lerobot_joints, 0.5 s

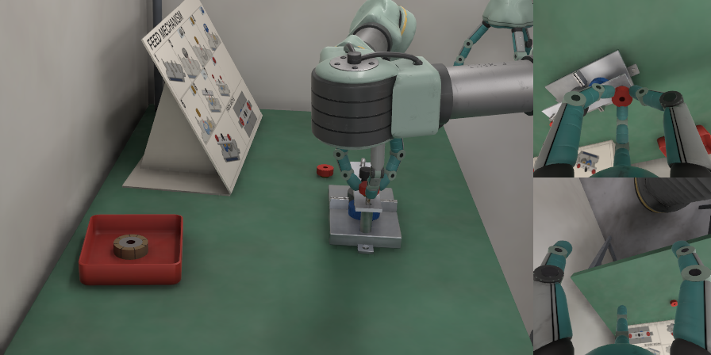R joints 97 33 -88 99 -122 116 118, 501 -145 174, 0 0 -100, 0 100 0, 142, tips 0 -82 147, 71 41 147, -71 41 147. L joints 79 66 -77 126 -131 116 163, 386 318 98, 0 0 -100, -80 60 0, 24, tips 0 20 146, 17 -10 146, -17 -10 146. Torso joints 379. Base. Camera -421 1199 605, 70 -59 -39, -63 -77 3
{"right_j1.pos": 97.4, "right_j2.pos": 32.7, "right_j3.pos": -88.2, "right_j4.pos": 99.4, "right_j5.pos": -121.8, "right_j6.pos": 116.2, "right_j7.pos": 118.2, "right_grip.pos": 100, "right_thumb_x.pos": 0.0, "right_thumb_y.pos": -81.8, "right_thumb_z.pos": 146.7, "right_index_x.pos": 70.7, "right_index_y.pos": 40.8, "right_index_z.pos": 146.7, "right_middle_x.pos": -70.7, "right_middle_y.pos": 40.8, "right_middle_z.pos": 146.7, "left_j1.pos": 79.0, "left_j2.pos": 66.2, "left_j3.pos": -77.5, "left_j4.pos": 125.5, "left_j5.pos": -130.7, "left_j6.pos": 115.9, "left_j7.pos": 163.0, "left_grip.pos": 17, "left_thumb_x.pos": 0.0, "left_thumb_y.pos": 19.8, "left_thumb_z.pos": 146.1, "left_index_x.pos": 17.3, "left_index_y.pos": -10.0, "left_index_z.pos": 145.6, "left_middle_x.pos": -17.2, "left_middle_y.pos": -9.7, "left_middle_z.pos": 146.0, "t1.pos": 378.8, "forward.pos": 0.0, "left.pos": 0.0, "turn_left.pos": 0.0}

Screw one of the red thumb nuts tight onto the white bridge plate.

{"right_j1.pos": 97.4, "right_j2.pos": 32.7, "right_j3.pos": -88.2, "right_j4.pos": 99.4, "right_j5.pos": -121.8, "right_j6.pos": 116.2, "right_j7.pos": 118.2, "right_grip.pos": 100, "right_thumb_x.pos": 0.0, "right_thumb_y.pos": -81.8, "right_thumb_z.pos": 146.7, "right_index_x.pos": 70.7, "right_index_y.pos": 40.8, "right_index_z.pos": 146.8, "right_middle_x.pos": -70.7, "right_middle_y.pos": 40.8, "right_middle_z.pos": 146.8, "left_j1.pos": 77.0, "left_j2.pos": 66.2, "left_j3.pos": -77.5, "left_j4.pos": 125.3, "left_j5.pos": -131.6, "left_j6.pos": 114.2, "left_j7.pos": 164.7, "left_grip.pos": 6, "left_thumb_x.pos": 0.0, "left_thumb_y.pos": 8.5, "left_thumb_z.pos": 141.2, "left_index_x.pos": 3.0, "left_index_y.pos": -1.6, "left_index_z.pos": 138.1, "left_middle_x.pos": -2.2, "left_middle_y.pos": -1.1, "left_middle_z.pos": 138.4, "t1.pos": 378.8, "forward.pos": 0.0, "left.pos": 0.1, "turn_left.pos": 0.0}
